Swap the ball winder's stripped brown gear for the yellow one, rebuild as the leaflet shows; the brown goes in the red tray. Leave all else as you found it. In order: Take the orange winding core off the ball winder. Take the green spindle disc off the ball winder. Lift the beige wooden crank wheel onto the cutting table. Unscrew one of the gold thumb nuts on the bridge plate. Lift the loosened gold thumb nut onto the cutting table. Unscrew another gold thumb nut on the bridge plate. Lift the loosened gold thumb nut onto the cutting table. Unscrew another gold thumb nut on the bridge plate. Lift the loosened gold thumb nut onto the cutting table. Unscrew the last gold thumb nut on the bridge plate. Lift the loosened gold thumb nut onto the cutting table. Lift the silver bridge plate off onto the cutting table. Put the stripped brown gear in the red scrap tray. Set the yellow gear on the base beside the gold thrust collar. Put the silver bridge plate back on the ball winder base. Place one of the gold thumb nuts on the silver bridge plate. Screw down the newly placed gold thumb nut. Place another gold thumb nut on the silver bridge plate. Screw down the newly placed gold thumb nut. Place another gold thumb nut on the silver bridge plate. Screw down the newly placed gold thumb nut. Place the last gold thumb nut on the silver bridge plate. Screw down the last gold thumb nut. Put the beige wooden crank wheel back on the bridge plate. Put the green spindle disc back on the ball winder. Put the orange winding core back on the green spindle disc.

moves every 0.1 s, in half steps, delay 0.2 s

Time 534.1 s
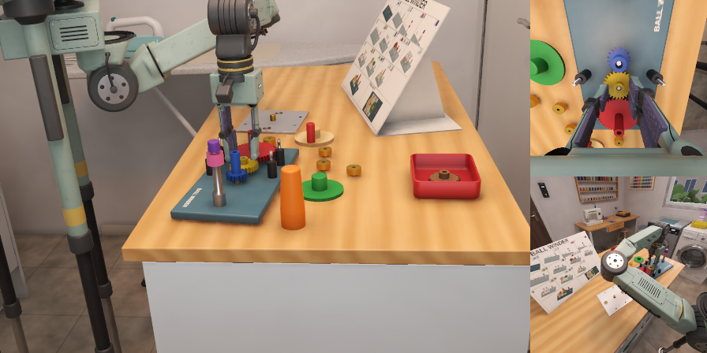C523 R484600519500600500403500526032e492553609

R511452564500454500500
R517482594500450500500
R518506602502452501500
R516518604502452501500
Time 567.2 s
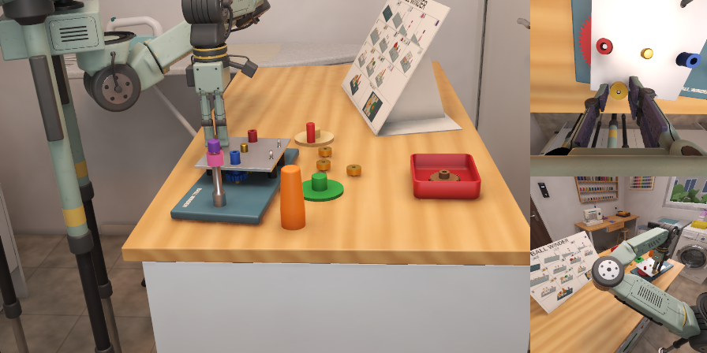C523 R472599534500600500500500400033e486549622

R500500500500406500500e492484503
R500500500500452500500
R500500500500488500500
hold
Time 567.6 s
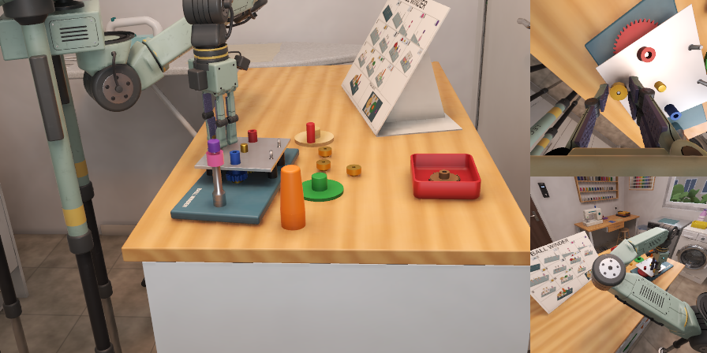C523 R473599534500600500573500431033e484546623

hold
R498500499500500500486
hold
R500500500
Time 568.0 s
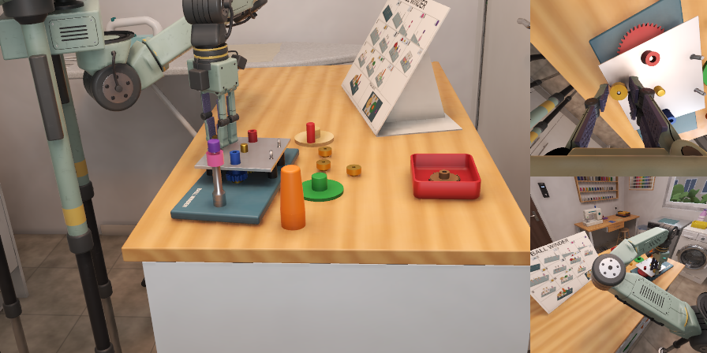C523 R472599534500600500576500435032e484546623

hold
hold
hold
hold
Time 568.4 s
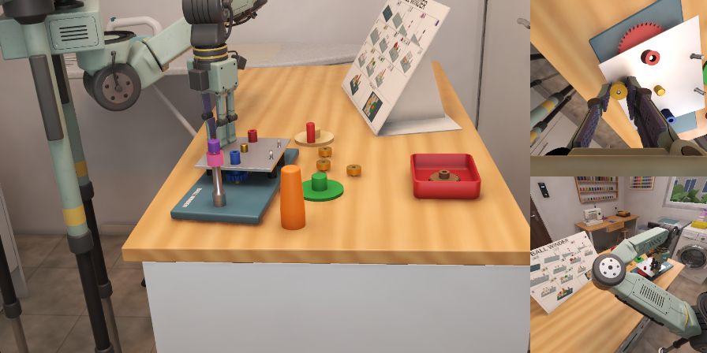C523 R472599534500600500576500436026e484546623

hold
R500500500500526500500
R500500500500574500500e523544491
R500500500500610500500
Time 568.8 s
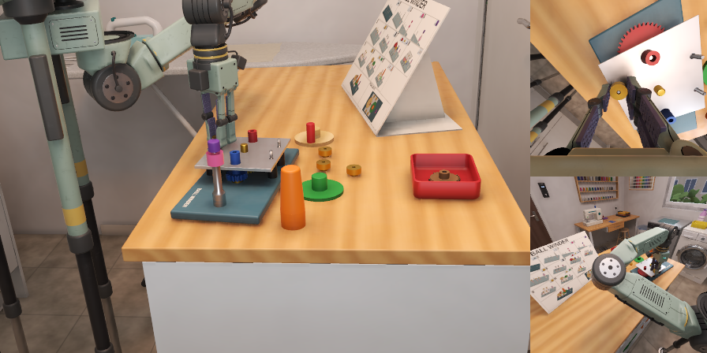C523 R472599534500600500575500434026e484546623

R500500500500620500500
R500500500500622500500e515532492
R500500500500620500500e503506500
R500500500500620500500e500500500
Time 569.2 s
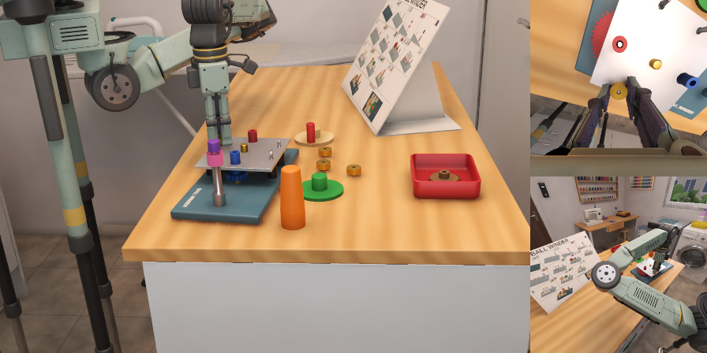C523 R472599534500600500507500400026e490556620

R500500500500620500500e500500500
R500500500500624500500e501502498
R500500500500622500500e503506497
R500500500500618500500e500502500
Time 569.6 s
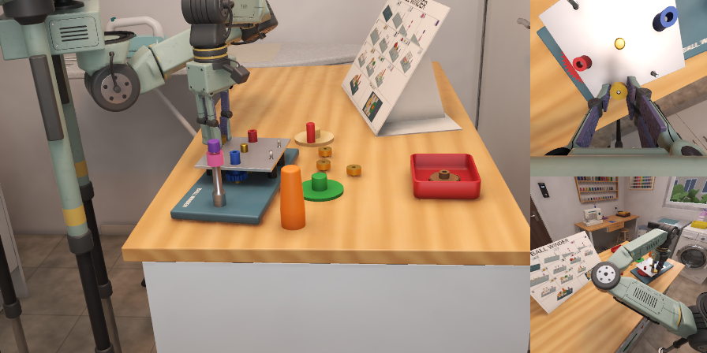C523 R472599534500600500427500432026e490557620

R500500500500618500500e497494500
R500500500500620500500e500500500
R500500500500620500500e500500497
R500500500500622500500e497494500
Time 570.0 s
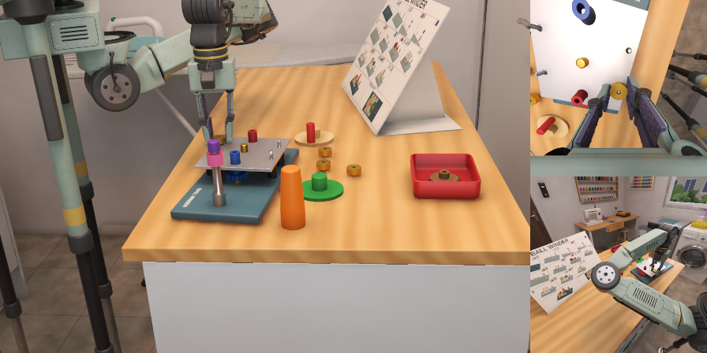C523 R472599534500600500401500514026e490558620

R500500500500620500500e503506497
R499500502501620498500e503504497
R499500502501618498500e497492500
R499500502500620500500e498498499
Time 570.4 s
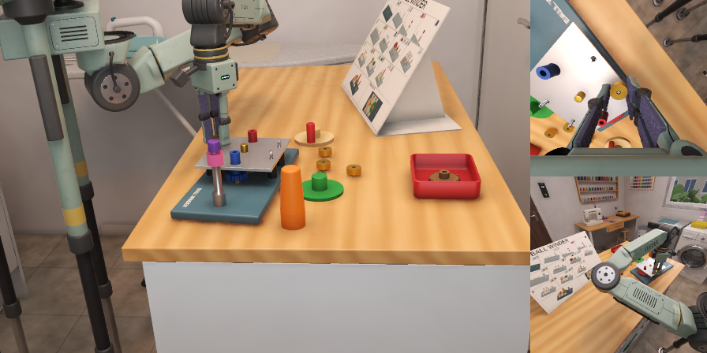C523 R472599534500600500450500586026e491558620

R500500500502622501500e502502501
R500500500502620501500e498494499
R499500502500620500500e497494500
R499500502500622500500e500502500
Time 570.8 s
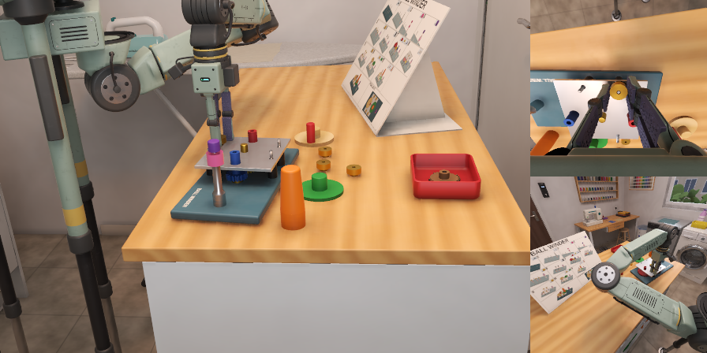C523 R472599534500600500535500594026e491558620

R499500502500622500500e509522492
R500500500500594500510e508518494
R500500500500546500507
hold
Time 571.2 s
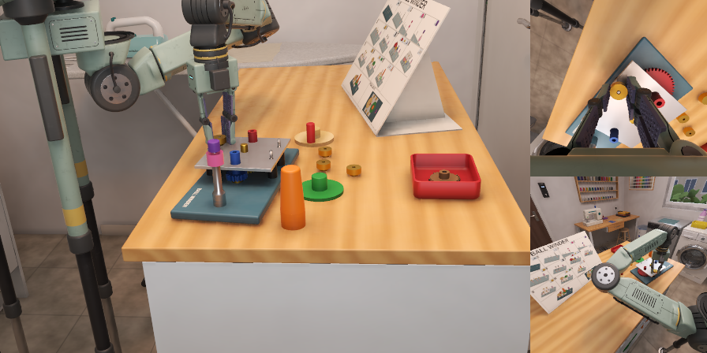C523 R472599534500600500594500533026e491559619

hold
R500500500500474500500
R500500500500430500500
R499498502500398500500
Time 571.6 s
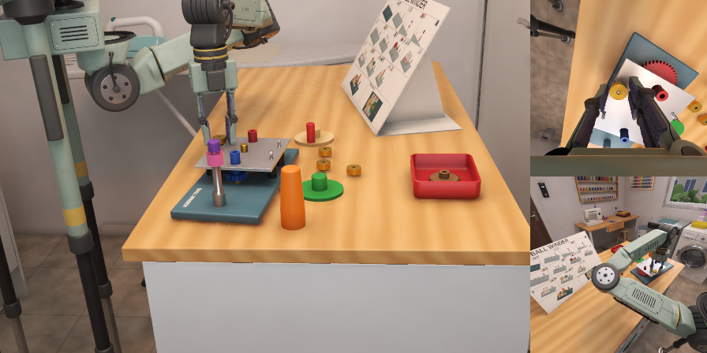C523 R472599534500600500597500524033e491560619

R500498500500386500500
R500500500500382500500e482464508
R500500500500382500500e496492502
R502500501500384500500e499500502
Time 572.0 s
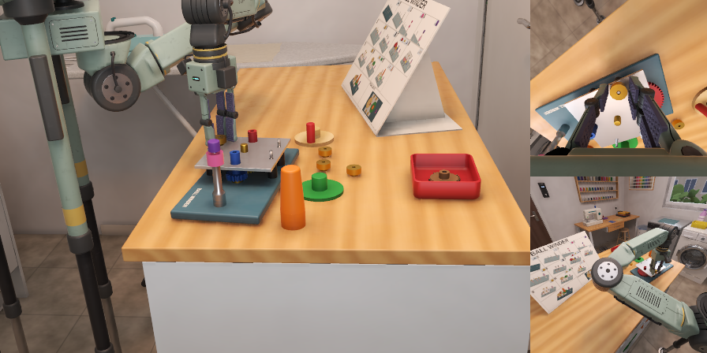C523 R472599534500600500556500583033e487551622

R500500500500384500500e499498502
R500500500500386500500e499498502
R500500500500386500500e497494503
R500500500500384500500e500500500
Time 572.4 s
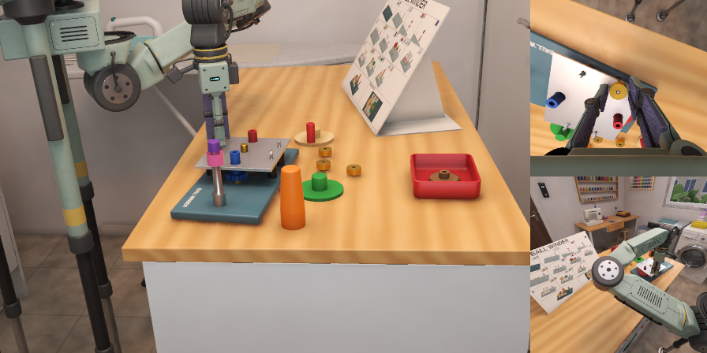C523 R472599534500600500473500596033e486549622

R500500500498386499500e503506500
R500500500498384499500e499502502
R500500500500386500500e499498502
R500500500500384500500e503504497
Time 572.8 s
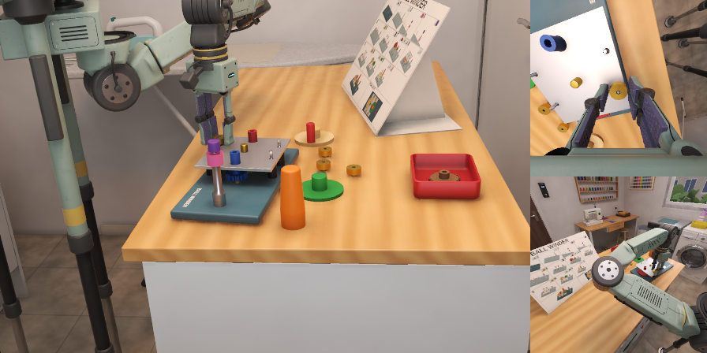C523 R472599534500600500410500543033e486549622

R500500500500382500500e503504500
R500500500500386500500e499498502
R500500500500386500500e500500500
R500500500500386500500e503504500
